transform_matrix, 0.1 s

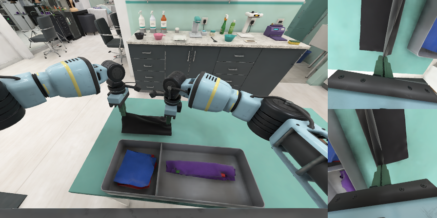R 533 -23 899, -7 8 -99, 99 -10 -8, 2. L 564 197 922, -15 1 -99, -98 11 15, 2. Base. Head 0 46. Camera 179 0 1347, 70 0 -72, 0 -100 0
right matrix: 0.109 0.992 -0.071 0.533 0.991 -0.103 0.084 -0.023 0.076 -0.080 -0.994 0.899; gripper: 0.002
left matrix: -0.106 -0.983 -0.149 0.564 -0.994 0.106 0.009 0.197 0.007 0.149 -0.989 0.922; gripper: 0.002
base: 0.000 0.000 0.000
head: -0.001 0.801

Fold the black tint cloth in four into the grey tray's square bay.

right matrix: 0.110 0.990 -0.089 0.546 0.990 -0.102 0.093 -0.022 0.083 -0.098 -0.992 0.889; gripper: 0.003
left matrix: -0.106 -0.979 -0.175 0.581 -0.994 0.106 0.009 0.197 0.009 0.175 -0.985 0.909; gripper: 0.003
